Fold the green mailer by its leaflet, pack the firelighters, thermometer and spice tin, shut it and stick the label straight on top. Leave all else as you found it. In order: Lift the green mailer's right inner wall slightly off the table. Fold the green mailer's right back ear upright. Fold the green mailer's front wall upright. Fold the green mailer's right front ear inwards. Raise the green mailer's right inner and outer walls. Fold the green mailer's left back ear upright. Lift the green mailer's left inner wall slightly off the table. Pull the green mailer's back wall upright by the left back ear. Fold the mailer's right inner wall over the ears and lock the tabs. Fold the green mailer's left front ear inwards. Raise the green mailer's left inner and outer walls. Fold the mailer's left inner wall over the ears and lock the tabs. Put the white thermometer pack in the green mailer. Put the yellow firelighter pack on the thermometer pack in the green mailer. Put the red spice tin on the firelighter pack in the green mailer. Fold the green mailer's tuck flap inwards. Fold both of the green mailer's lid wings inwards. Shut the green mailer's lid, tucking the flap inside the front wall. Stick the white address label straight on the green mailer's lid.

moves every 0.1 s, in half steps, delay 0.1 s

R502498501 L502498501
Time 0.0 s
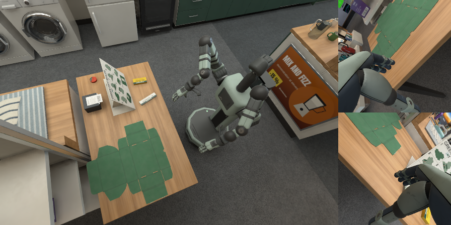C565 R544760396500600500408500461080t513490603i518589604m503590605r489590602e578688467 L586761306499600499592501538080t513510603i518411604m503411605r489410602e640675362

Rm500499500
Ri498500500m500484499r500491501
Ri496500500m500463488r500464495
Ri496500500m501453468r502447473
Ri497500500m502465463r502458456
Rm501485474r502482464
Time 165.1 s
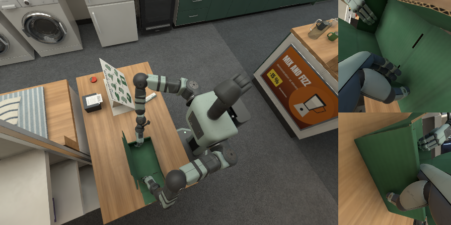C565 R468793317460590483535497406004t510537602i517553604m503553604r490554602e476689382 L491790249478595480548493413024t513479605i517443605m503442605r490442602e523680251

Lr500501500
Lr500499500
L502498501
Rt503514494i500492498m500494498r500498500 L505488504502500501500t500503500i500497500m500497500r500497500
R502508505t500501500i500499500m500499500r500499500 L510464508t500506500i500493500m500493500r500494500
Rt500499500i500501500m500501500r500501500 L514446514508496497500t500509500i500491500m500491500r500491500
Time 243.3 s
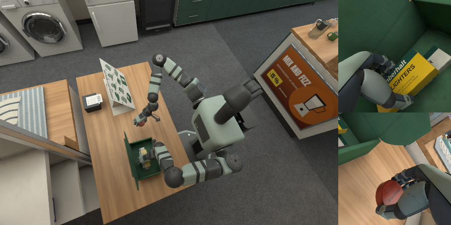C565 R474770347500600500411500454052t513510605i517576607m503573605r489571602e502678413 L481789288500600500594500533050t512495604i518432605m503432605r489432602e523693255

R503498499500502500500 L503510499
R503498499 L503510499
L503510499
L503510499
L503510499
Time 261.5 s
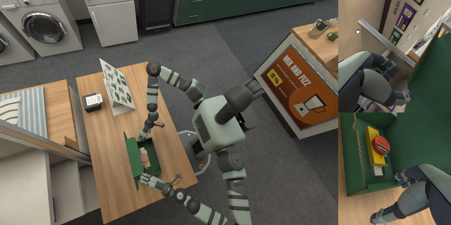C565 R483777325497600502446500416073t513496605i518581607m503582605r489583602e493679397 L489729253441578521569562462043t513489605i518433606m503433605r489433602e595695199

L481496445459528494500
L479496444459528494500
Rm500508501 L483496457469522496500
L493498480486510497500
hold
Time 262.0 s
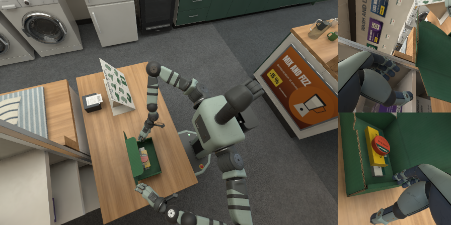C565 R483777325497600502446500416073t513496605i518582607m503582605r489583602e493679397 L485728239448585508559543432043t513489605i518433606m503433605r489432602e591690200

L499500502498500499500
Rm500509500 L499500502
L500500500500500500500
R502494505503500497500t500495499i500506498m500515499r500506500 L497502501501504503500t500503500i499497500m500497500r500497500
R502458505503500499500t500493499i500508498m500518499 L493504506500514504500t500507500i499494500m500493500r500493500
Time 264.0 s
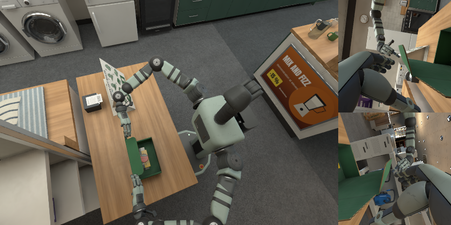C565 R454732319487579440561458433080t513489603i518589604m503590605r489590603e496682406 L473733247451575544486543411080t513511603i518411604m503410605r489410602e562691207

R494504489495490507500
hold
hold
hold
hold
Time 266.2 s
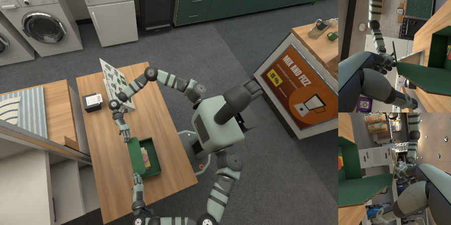C565 R453742313491574434570458443078t512495605i517586605m503585605r489585602e491692398 L474742250452575547479542412072t513501606i517417606m503416605r490415602e559695208

R516520502507516492500i501498501 L514520508499486491500t500508498i501497499m500499500
R516512502510524491500i501497501 L514512508499478487500i501496499
R517508500513528490500 L514506508498474484500
R518506499513528488500i502496501 L513504510499472482500
R517508496514528486500t501500500i502496501m501497501 L513502512499470482500
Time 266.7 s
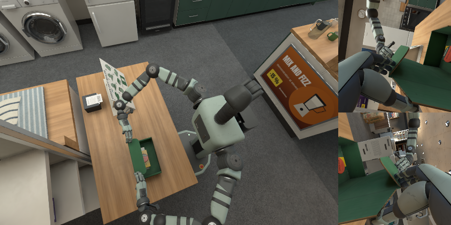C565 R456745314487578439558456431080t512494604i517586605m503587605r489585602e494688402 L477745251452578540496543410078t512505604i518414605m503415605r490415602e564694206

R518508492511528483500 L511502515501470481500i500501500e526500489
R520508488509530482500m501496502 L509502521504472480500t502500500e522508489
R520508482507528481500t502502501m500495502e504498510 L507504525506474481500t503499501e515508495
R520508478507526481500t503504501m500494501 L504504527507474483500e508504497
R519508473507522483500m500494501 L500504532508476486500t504496502m501503501
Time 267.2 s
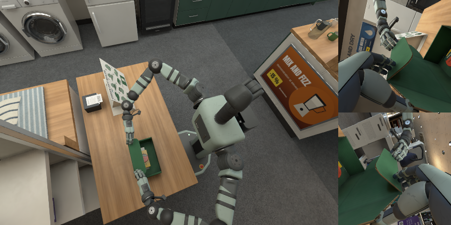C565 R460745312485584448533455417080t511491603i518583606m504587605r489585602e496684407 L480745255456585531525544414080t511509603i518415605m503414605r490415602e570694203

R519508469503518486500t504506502m501494501 L496502537509482488500t504494502
R517508464503510488500i499500500 L491502538509492488500t502492502i500506501m500503500r500502500
R513508467502500490500t503505502i499502500m501495501 L490502535507500492500t500493502i500507501r500506500
R509508478501498492500 L493502523504502495500t499491502i500508501m500504500r500508500
Rt502505502 Lt500491502i500506500m500504500r500507500
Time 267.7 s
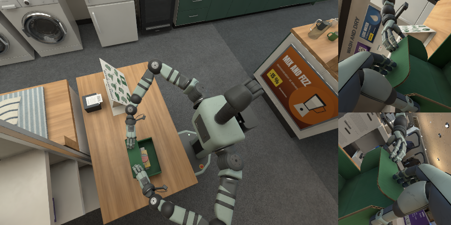C565 R465745305490586450518452414078t513493604i518584606m503583605r489585602e495685404 L478745264462586532539547421074t513506605i518421606m503417605r490419602e568695204

Rt501503501i500501500r500499500 Lt500494501i500503500
Rt500506501i500498500m500497500r500496500 Lt500495501m500503500r500504500
Rt500507502i500497501r500495500 Lt500497500r500504500
R503504497501502498500 L501500498502498501500t500498500i500499500
R498500499493514497500 L497498497510486502500t500499500m500501500r500504500
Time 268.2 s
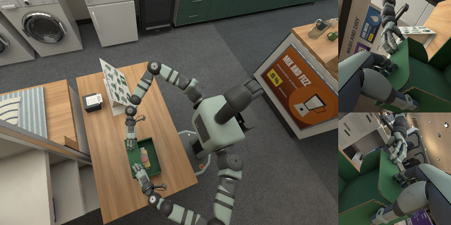C565 R465745304490586450518452414075t513495605i518581607m503584605r489581602e495685404 L478745265462587533539547421068t513503605i518425606m503419605r489422602e568695204

R496498500485528494500t500505501r500498500 L494496493516472504500t500499500
R493496501481534493500 L494494493519466506500t501500500i500499499
R494496500481534493500 L493492495519466506500t501500500
R490496498483534493500t502504501 L493494495519466506500
R490498498487536495500i499498500 L491496494516466502500
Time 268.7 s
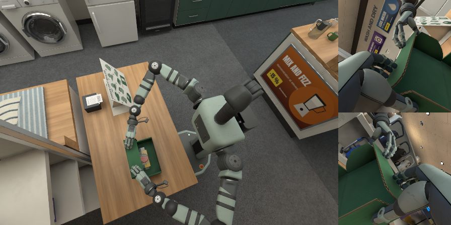C565 R463744304482579442494440420072t510497605i518583606m504581605r489579602e497690410 L476744263450580534554559441072t511506604i518422605m503420605r489426602e574701202

R489500500492538493500t502503501i499498500r500499500 L491498494512464498500t502499501i499500501
R491500501499538491500t502502500i500499500 L491498494507462494500
R489500500501538492500t502500500 L493500495503462493500
R489500500503538493500t501499500i500501500m500501500e494502489 L491502496502462490500i500501500
R490500498503538493500t501499500 L491502496504462491500
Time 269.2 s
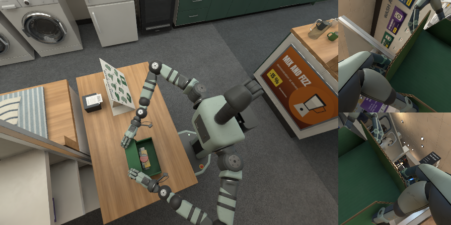C565 R459744304469579447466439428072t511497605i518583606m504580605r489578602e497691410 L474743261443579524570561464074t511507604i517421606m503420605r489426602e575701202

R490502498504534491500t502500500 L491502496504466491500
R494502498504520491500t503499500m500503500r500506500 L494502498502480490500e483500506
R501502496506504491500 L499504502500494489500i500499500m500496500r500496500
Rr500505500 L501502503499502493500t502497500i500495500m500497500r500491500
Rt504501500 Lt502498500i500494500m500496500r500491500
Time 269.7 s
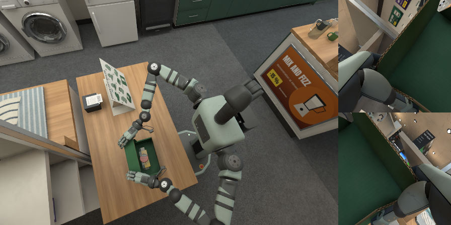C565 R457745304466584458447446435078t511493604i518584606m504584605r489584602e495688406 L472745260447584513582554482075t511507604i517421605m503418605r489424602e571700203

Lr500493500
R502498501 L502498501t503498501r500497500
R504500500501494498500t504502501 L503500503499506497500
R508502497505482493500t504502501 L505502509499518493500
R512504496508470490500t504503501 L507504514498528488500t503497501
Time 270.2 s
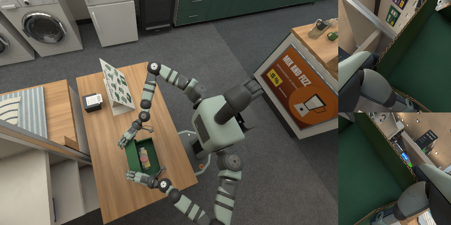C565 R458745304469585458448447432079t512493604i518584606m504584605r489585602e495688406 L472745260449585514582552478079t512508604i517415605m503416605r489415602e571699203

R514506497511466489500t504503501 L507506514499534487500t503496501
R516508498508466490500t504503501 L511508515498536488500
R520508497507466494500 L516508515499534491500
R530512501501468498500t503504501i501500500 L524512516501530498500t502496501
R542518508491472505500i501499500 L538518517503528508500
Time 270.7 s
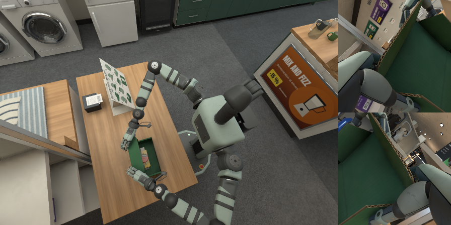C565 R461747303486590458466456417079t514492604i517585605m504584605r489585602e496685406 L475747263463589525578545455080t513507604i517414605m503416605r489415602e570697203

R549524513486474507500t500505501i501499500 L547522517505526515500t501495501
R550526516486474507500t499505501 L550526516507526516500t500494502i502503501
R546528514487472506500 L548530515507528514500t499494502
R543532515486472503500t499504501i501499500 L543532515509530510500
R540534514488470502500t499504501 L542534514508532507500t499495501i501503501
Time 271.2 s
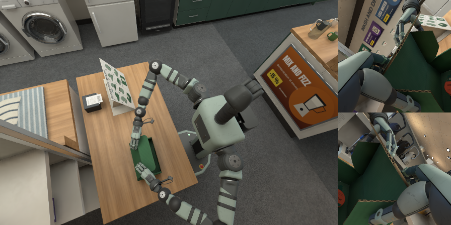C565 R473752306494585447490447416078t514494604i517585605m504584605r489585602e497692411 L485752268462584538559554440079t514506605i518414605m503416605r489415602e575702201

R539534511496466500500 L537536515503534503500t499495501i501503501e490520504
R534532507500462500500 L533534515500538500500i501503501
R530532506503460499500e483516472 L528534516498540499500
R525528503502468501500t499504501 L522528511496532499500t499496500i501503500
R514514501502482501500 L512516507498516499500
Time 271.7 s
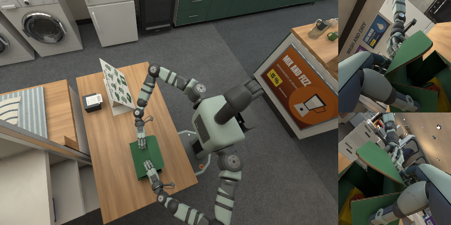C565 R482761309511582444516443419078t514494604i517585605m504584605r489585602e495697408 L495761271474582551536557427077t514506605i518416606m503416605r489415602e573705202

Ri501499501 Lt498496500
Rt498505501 L503498503
Lt497495501
Ri501498500
R503498499504502501500t498502501i501501500m500504500r500503500 L499496502494500498500t497496501i500500501m500499500r500499500
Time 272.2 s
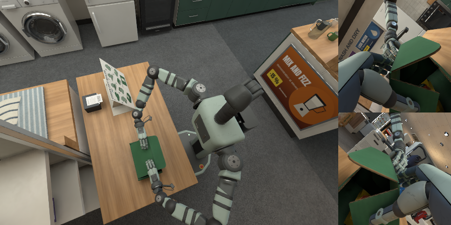C565 R484763309515583446523444420078t513494605i517585606m504584605r489585602e494697406 L496763272478582552531557424077t513506604i518416605m503416605r489415602e571705203

R504492501516508504500t498499500i501504499m500506500r500505500 L504490501483494493500t498499500i500497500m500496500r500495500
R505486504528514505500t498499500i501505499r500505500 L506486500472488489500t498501500i500496499m500495500r500495500
R507482505532518506500t499499500i501503499 L511482500469484486500t499501500i501496499
R510484506533520504500 L513484501472482484500t500501500
R510484508529522503500t501498500 L513486501474478483500t501502499i501498499
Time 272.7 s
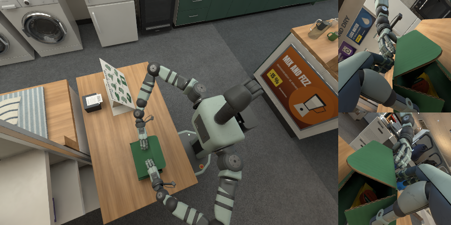C565 R484761310508592461516460410080t511492604i518589604m504590605r489590602e496687407 L498760272482592535543539418080t511508604i518411604m503411605r489410602e571697203

R510486506528526500500 L512486503476474484500t502502499
R511486504526528500500 L514486503480472486500i499500500
R513484505526528500500i500499500 L514488503480472486500e488478508
R513484505524528499500i499499500 L514488503481472484500e480474512
R513486505524528499500 L513486505481472484500e473472515
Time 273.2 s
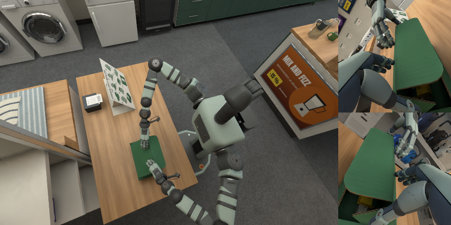C565 R487758312502598482495482402080t512490603i518590604m504590605r489590602e497678405 L500758271490598515564518425080t513510603i517411604m503411605r489410602e571691203

R512486503524528499500 L513486505481472484500e466466521
R512488503524528499500 L513488505483472484500
R512488503520530497500i501503499 L510488506484470485500
R513488501517532496500i501504499 L510490508489468485500
R515490495513532494500 L508490512492468488500
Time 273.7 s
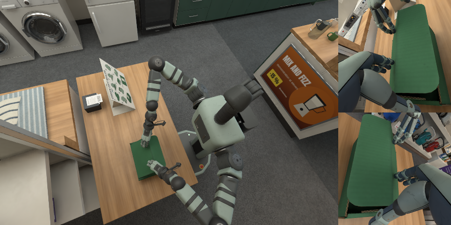C565 R489755314501600503470503405080t512490603i517587605m504590605r489590602e498666395 L504755272503600498582497443080t513510603i517410604m503411605r489410602e563682208

R517492485510530496500i500502499 L504492521493472491500i501501500
R520496467503522499500 L498498538497480497500
R519498458497512501500 L492502546501486503500i501501500
R512500475 L496502531
R506500491
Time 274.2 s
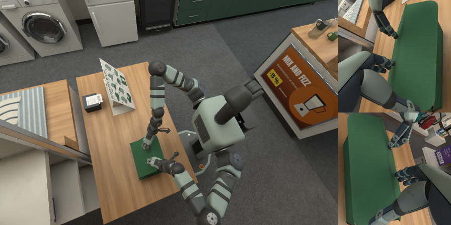C565 R494754307505600509449510414080t512490603i518590604m504590605r489590602e499660379 L503754279508600496593491464080t513510603i517414605m503411605r489410602e551675218

Li501496499
Ri500499500 L503500503
Li502496498
R502498501 Li501497499
L502498501
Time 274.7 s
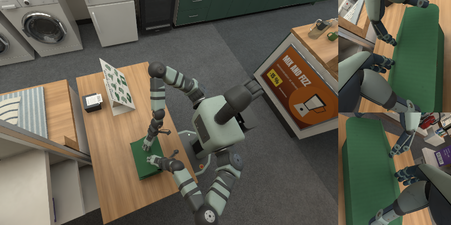C565 R494754307505600508449510414080t513490603i518589604m504590605r489590602e499660379 L503754280508600496593491464080t513510603i518411604m503411605r489410602e551675218

R504496501 L504498501
hold
R503498503
Li500501500
hold
